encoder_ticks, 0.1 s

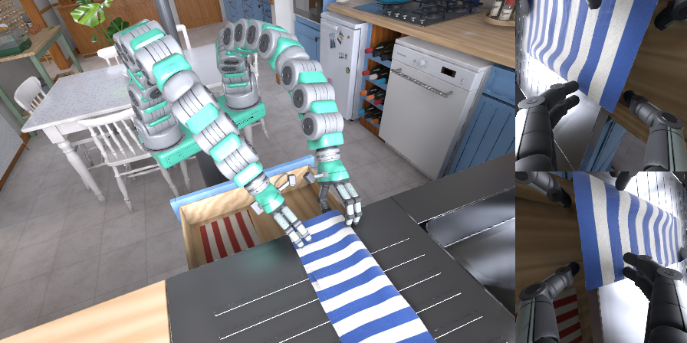R joints -3 13 6 22 23 4 -11, 828 -183 919, 64 16 -75, 75 -34 56, 62, tips 0 -40 146, 12 39 147, -12 39 146. L joints -43 17 21 12 -8 11 -2, 866 -73 919, 55 -33 -77, -81 2 -59, 64, tips 0 41 146, 12 -40 147, -12 -40 146. Camera 1141 -469 1495, -64 41 -65, 62 77 -13
2011,2196,2113,2303,2312,2098,1921,62,0,-40,146,12,39,147,-12,39,146,1558,2247,2283,2190,1954,2178,2028,64,0,41,146,12,-40,147,-12,-40,146

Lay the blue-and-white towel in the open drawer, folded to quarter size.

2014,2198,2110,2299,2312,2101,1924,54,0,-35,146,12,34,147,-12,34,146,1554,2251,2282,2183,1966,2182,2024,55,0,36,146,12,-35,147,-12,-35,146
